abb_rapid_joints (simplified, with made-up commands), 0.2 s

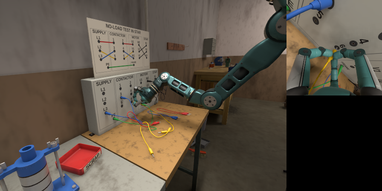R joints 3 29 86 39 -80 49, 708 36 112, 85 -1 -53, 21 -92 34, 6, tips 0 -14 137, 5 3 133, -13 7 136. Torso joints 589. Base. Camera 194 667 381, 55 -79 -27, -82 -57 -4
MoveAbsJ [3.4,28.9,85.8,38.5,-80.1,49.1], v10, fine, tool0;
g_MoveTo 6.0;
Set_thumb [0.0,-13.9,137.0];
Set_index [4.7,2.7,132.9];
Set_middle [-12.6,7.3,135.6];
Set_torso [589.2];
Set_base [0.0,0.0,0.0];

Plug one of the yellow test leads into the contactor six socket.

MoveAbsJ [3.4,27.2,86.5,39.0,-76.9,46.6], v40, fine, tool0;
g_MoveTo 0.0;
Set_thumb [-0.5,-1.3,126.4];
Set_index [4.4,0.7,134.2];
Set_middle [-0.6,-4.7,123.7];
